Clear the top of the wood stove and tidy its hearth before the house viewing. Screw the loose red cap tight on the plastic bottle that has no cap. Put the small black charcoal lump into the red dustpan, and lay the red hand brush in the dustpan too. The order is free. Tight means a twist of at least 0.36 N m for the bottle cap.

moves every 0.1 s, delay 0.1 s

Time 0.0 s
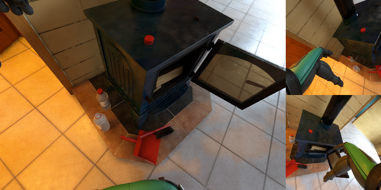C560 R572514297500600501487499599096t515488623i521606624m504606625r487607622l472604602e629521236 L457530292500600499514499401096t515512623i521394624m504394625r487393622l472396602e384509240

hold
R500501500 L500501500e503519513
R499504500 L501504500e510546532
R499505501 L500506501e516559540
R500502500 L499502501e514540527
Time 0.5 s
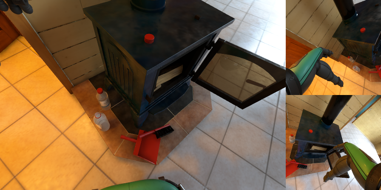C560 R572514297500600501487499599096t515488623i521606624m504606625r487607622l472604602e629521236 L457530291500600499514499401096t515512623i521394624m504394625r487393622l472396602e386516245

R500499499 L499499499
R500497498
hold
L500501500500500500500
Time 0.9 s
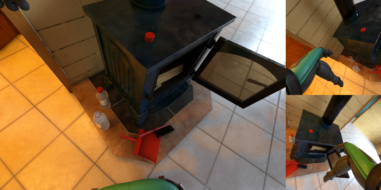C560 R572513296500600501487499599096t515488623i521606624m504606625r487607622l472604602e629520235 L457529291500600499514499401096t515512623i521394624m504394625r487393622l472396602e390525251

L500500501t500499500i500501500m500501500r500501500l500501500
L503502507500501499500t500494501i500506501m500507500r500507500l500505503e500498500
L508506516498503498500t500489501i500511501m500512500r500512500l500508504e501496501
L513512528497505497500t500485501i500514501m500512500r500512500e503493503
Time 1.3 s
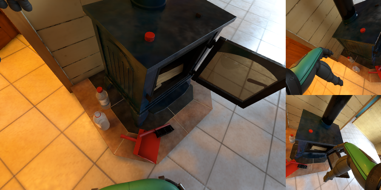C560 R572513296500600501487499599096t515488623i521606624m504606625r487607622l472604602e629520235 L458530293500600499513499401095t515508624i521399625m504398625r488398622l472398604e390524251

L518515537497507497500t500487500i500512500m500512500r500512500l501507503e507495508
L521518543499508497500t500488500i500511500m500512500r500512500l501506503e512503515
L524518546502509497500t500494500i500509500m500511500r500511500l500510503e517509519
L529519545504508499500t500494500i500505500m500505500r500505500l500509502e521510522
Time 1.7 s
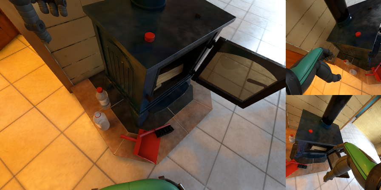C560 R572513296500600501487499599096t515488623i521606624m504606625r487607622l472604602e629520235 L465536308504600495503495400062t515492624i521415625m504414625r488414622l473407608e393523255

L536516541507506501500t500497500i500501500m500500499r500503500l500505500
L541514537506503502500t500487499i500505500m500502500l500501499
L544512535t500499500i500501500l499495498
L545512535502499501500t500492499i500506499m500504500l499498498
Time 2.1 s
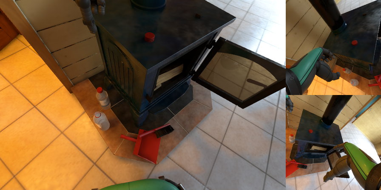C560 R572513297500600501487499599096t515488623i521606624m504606625r487607622l472604602e629521235 L480543325502600500496500400049t515483624i521420626m504418625r488418622l474419611e403526265

L546511535t500505500i500499500m500501500e545496525
L546511534501498500500e547495521
L544512533500498500500e548496518
L541513530
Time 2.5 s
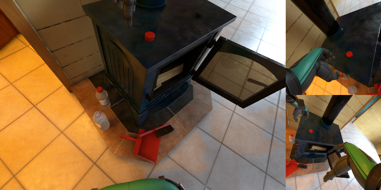C560 R572513296500600501487499599096t515488623i521606624m504606625r487607622l472604602e629520235 L498548338501600500498500400051t515486624i521420626m504420625r488418622l473417609e422525275

L536516527500499500500
L527518521
L519521513501499500500
L510521507
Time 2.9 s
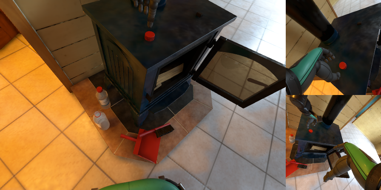C560 R572513296500600501487499599096t515488623i521606624m504606625r487607622l472604602e628520235 L511554348500600499499499400052t515487624i521420626m504420625r488418622l473417609e439524279

L504519502
L501513500
hold
hold
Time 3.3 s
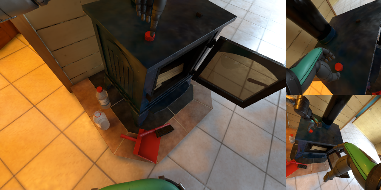C560 R572513296500600501487499599096t515488623i521606624m504606625r487607622l472604602e629520235 L513561349500600500500500400052t515487624i521420626m504420625r488418622l473417609e441528279

hold
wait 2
L500509501
L500518501
L499522502
